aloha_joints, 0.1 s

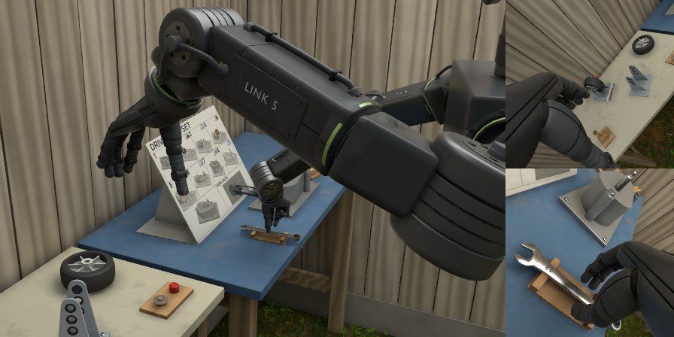R joints 58 49 -94 62 49 -75 129, 496 -483 44, 0 0 -100, -14 -99 0, 26, tips 13 20 105, 20 59 105, 5 58 105, -8 33 55, -18 33 50. L joints 127 71 -105 101 102 -71 6, 513 319 503, 0 0 -100, -90 43 0, 81, tips 13 10 103, 18 -89 104, 3 -90 105, -11 -90 102, -24 -88 86. Torso joints 873. Base. Camera 262 953 782, 18 -91 -37, -98 -21 2
[2.217, 1.234, -1.826, 1.760, 1.788, -1.234, 0.099, 1.00, 0.013, 0.010, 0.103, 0.018, -0.089, 0.104, 0.003, -0.090, 0.105, -0.011, -0.090, 0.102, -0.024, -0.088, 0.086, 1.006, 0.854, -1.642, 1.082, 0.849, -1.303, 2.256, 0.32, 0.013, 0.020, 0.105, 0.020, 0.059, 0.105, 0.005, 0.058, 0.105, -0.008, 0.033, 0.055, -0.018, 0.033, 0.050, 0.873, 0.000, 0.000, 0.000]

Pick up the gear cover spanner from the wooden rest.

[2.217, 1.235, -1.826, 1.761, 1.788, -1.234, 0.098, 1.00, 0.013, 0.010, 0.103, 0.018, -0.089, 0.104, 0.003, -0.090, 0.105, -0.011, -0.090, 0.102, -0.024, -0.088, 0.086, 1.006, 0.845, -1.651, 1.048, 0.859, -1.286, 2.248, 0.32, 0.013, 0.020, 0.105, 0.020, 0.059, 0.105, 0.005, 0.058, 0.105, -0.008, 0.033, 0.055, -0.018, 0.033, 0.049, 0.874, 0.000, 0.000, 0.000]
